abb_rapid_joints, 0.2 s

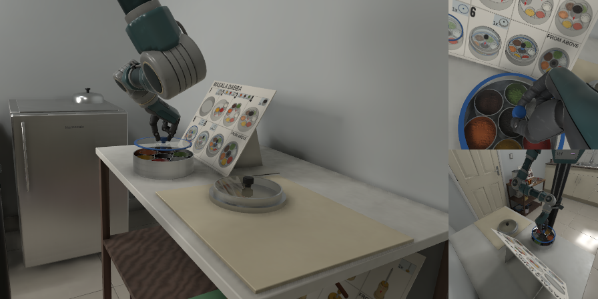R joints 23 25 -77 105 -12 -80 114, 414 30 106, 14 29 -95, 88 -47 -1, 9, tips 15 29 124, 16 61 126, 7 45 63, -10 43 56, -22 42 51. Torso joints 914. Base. Camera -232 -837 340, 70 67 -24, 70 -71 6
MoveAbsJ [23.3,25.1,-76.6,104.7,-11.7,-79.8,113.6], vmax, fine, tool0;
g_MoveTo 8.7;
Set_thumb [15.2,29.2,124.2];
Set_index [16.0,61.1,125.7];
Set_middle [6.6,44.7,62.6];
Set_ring [-10.5,43.1,55.6];
Set_little [-22.1,41.9,50.8];
Set_torso [914.4];
Set_base [0.0,0.0,0.0];

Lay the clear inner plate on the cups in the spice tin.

MoveAbsJ [23.3,25.0,-76.6,104.7,-11.7,-79.9,113.5], vmax, fine, tool0;
g_MoveTo 0.0;
Set_thumb [17.2,40.2,121.2];
Set_index [17.5,50.1,122.1];
Set_middle [6.6,44.8,62.5];
Set_ring [-10.2,42.6,55.7];
Set_little [-21.5,41.2,51.0];
Set_base [-0.2,0.0,0.0];
